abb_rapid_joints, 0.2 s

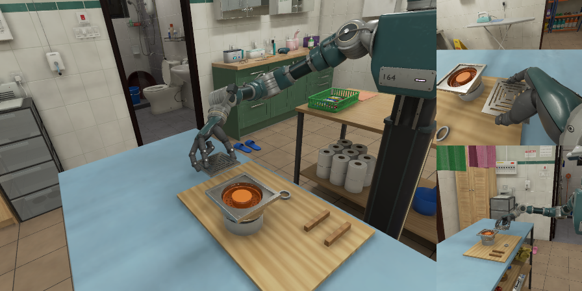R joints 31 55 -30 95 81 -43 31, 609 -209 88, 10 69 -72, 100 -8 6, 86, tips 15 -1 125, 23 92 128, 5 109 125, -10 42 56, -22 42 51. Torso joints 706. Base. Camera 920 301 434, -47 -76 -45, -82 56 -9
MoveAbsJ [30.7,54.9,-29.7,94.6,80.5,-43.0,31.4], vmax, fine, tool0;
g_MoveTo 86.2;
Set_thumb [14.8,-1.0,125.0];
Set_index [23.1,91.6,128.1];
Set_middle [4.8,108.8,124.5];
Set_ring [-9.7,42.0,56.2];
Set_little [-22.0,41.9,50.8];
Set_torso [706.1];
Set_base [0.0,0.0,0.0];

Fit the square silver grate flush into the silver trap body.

MoveAbsJ [38.2,51.0,-34.1,98.0,68.3,-49.3,42.4], vmax, fine, tool0;
g_MoveTo 71.1;
Set_thumb [15.5,16.8,126.3];
Set_index [23.1,92.1,128.2];
Set_middle [6.0,91.7,126.2];
Set_ring [-10.7,42.9,55.3];
Set_little [-21.6,41.7,51.0];
